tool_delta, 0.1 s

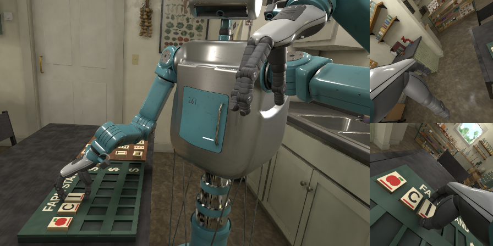R -304 442 644, 0 100 0, -99 0 -11, 48, tips 16 15 125, 21 78 125, 5 78 125. L 118 51 344, 0 100 0, 73 0 68, 96, tips 15 12 123, 21 -106 124, 4 -106 125. Base. Camera 1234, 2 27 96, 100 -9 0

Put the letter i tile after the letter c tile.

R500500497500500500503t500498500i500502500m500502500 L500500500 B500500500
